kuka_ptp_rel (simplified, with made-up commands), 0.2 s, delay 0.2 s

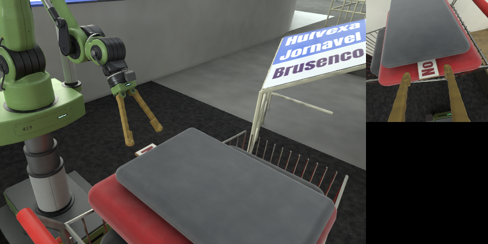R joints -9 10 141 -6 54 -169, 669 71 956, 58 0 -82, 0 -100 0, 92. Torso joints 210. Camera 1180 -365 1394, -56 66 -51, 74 67 5

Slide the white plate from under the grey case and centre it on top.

PTP_REL {A1 0.13, A2 1.95, A3 1.37, A4 0.10, A5 0.01, A6 -0.16}
GRIP(89.0)
